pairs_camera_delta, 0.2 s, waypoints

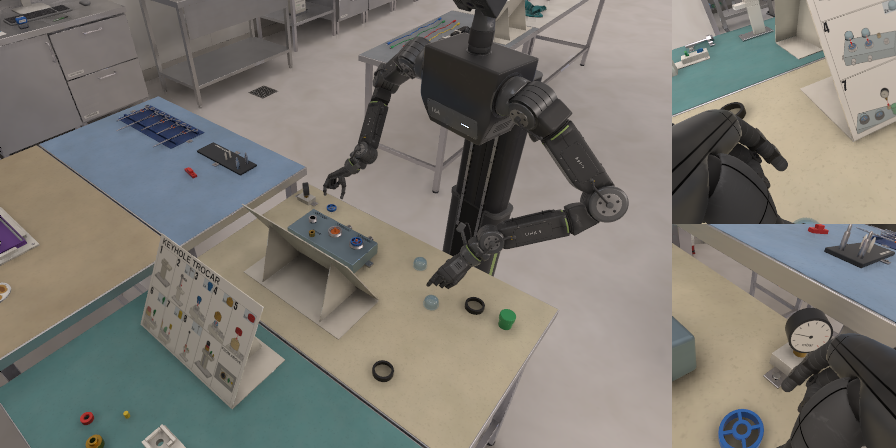R -9 -113 1845, -14 95 27, -94 -22 28, 36, tips 13 6 105, 12 73 106, 5 37 62, -8 34 55, -18 33 50. L 291 160 1414, -32 47 83, 70 -47 53, 32, tips 12 -9 105, 12 -69 105, 6 -37 62, -8 -34 55, -18 -33 50. Base. Camera 1154, -2 -76 -64

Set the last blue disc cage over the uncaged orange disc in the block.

R: position x=-1 y=+8 z=+2 grip=-1 thumb thumb_x=+0 thumb_y=-1 thumb_z=+0 index index_x=+1 index_y=+0 index_z=+0 middle middle_x=+0 middle_y=+0 middle_z=+1 ring ring_x=+0 ring_y=+0 ring_z=+0 little little_x=+1 little_y=+0 little_z=+0 | L: position x=+0 y=+0 z=+0 grip=+1 thumb thumb_x=+0 thumb_y=+0 thumb_z=+0 index index_x=+0 index_y=+0 index_z=+0 middle middle_x=+0 middle_y=+0 middle_z=+0 ring ring_x=+0 ring_y=+0 ring_z=-1 little little_x=+0 little_y=+0 little_z=+0 | base forward=+0 left=+0 turn_left=+0.0
